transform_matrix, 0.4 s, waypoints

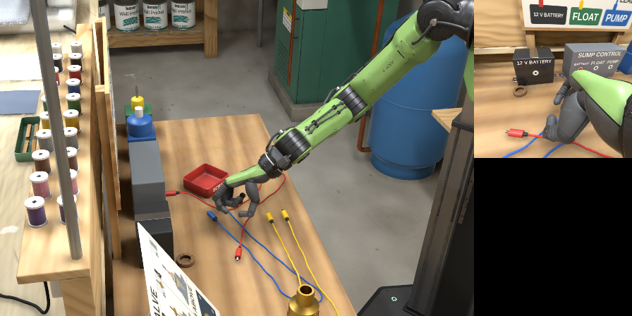R 520 -421 59, 48 15 -86, 35 -94 3, 12, tips 18 28 106, 17 66 108, 6 44 74, -10 40 66. Base. Camera 1429 273 949, -67 -51 -53, -61 79 2
matrix: 0.804 0.351 0.480 0.520 0.320 -0.936 0.148 -0.421 0.501 0.035 -0.865 0.059; gripper: 0.012; thumb: 0.018 0.028 0.106; index: 0.017 0.066 0.108; middle: 0.006 0.044 0.074; ring: -0.010 0.040 0.066
base: 0.000 0.000 0.000

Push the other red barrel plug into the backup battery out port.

matrix: 0.733 0.486 0.476 0.523 0.452 -0.871 0.194 -0.394 0.509 0.073 -0.858 0.038; thumb: 0.017 0.027 0.106
